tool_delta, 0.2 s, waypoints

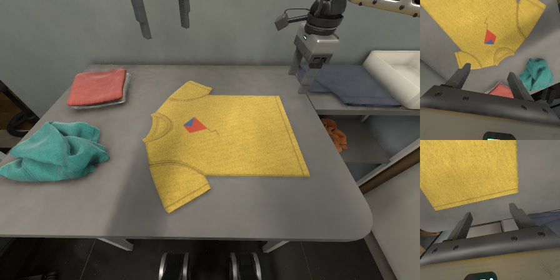R 244 265 438, 0 100 0, 1 0 100, 83. L -91 127 414, 0 100 0, -76 0 -65, 83. Base. Head 0 50. Camera 1175, 0 77 64, 100 0 0

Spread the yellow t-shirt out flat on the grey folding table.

R501502508500500500495 L488503521500500484495 B500500500
